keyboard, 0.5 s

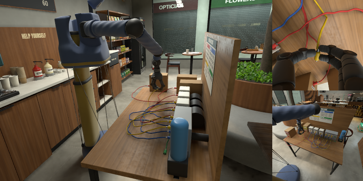R 181 529 1477, 5 100 3, -66 1 75, 6, tips 0 -15 158, 15 12 159, -15 14 159. Base. Camera 637, -2 34 94, 100 5 0

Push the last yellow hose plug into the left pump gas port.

> d36 r15 s73 e30 x6
